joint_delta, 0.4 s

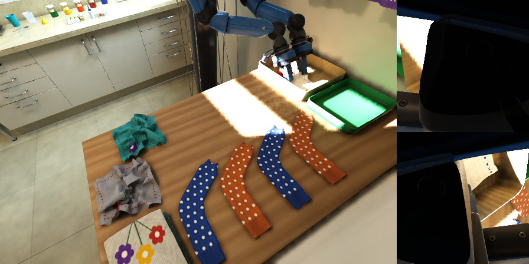R joints -52 16 68 -28 -58 -33, 483 157 41, 58 10 -81, 81 4 59, 2. L joints 8 -14 101 8 -52 -99, 474 249 41, 59 -2 -81, -81 -5 -59, 3. Torso joints 770. Base. Camera 1005 -514 601, -60 21 -77, 42 90 -8

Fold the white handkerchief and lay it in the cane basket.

R499498510501493497518 L500499507499495501519 B500500500
